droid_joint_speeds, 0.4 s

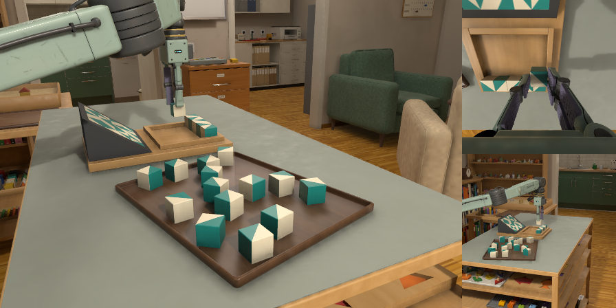R joints -4 104 -87 65 -78 99 -110, 729 377 102, 0 0 -100, 1 100 0, 31. Torso joints 578. Base. Camera 472 -538 272, 38 86 -33, 91 -41 -2

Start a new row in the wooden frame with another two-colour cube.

[0.00, -0.07, -0.04, 0.01, -0.05, -0.07, -0.01, 0.77, 0.000, 0.000, 0.000, 0.000]
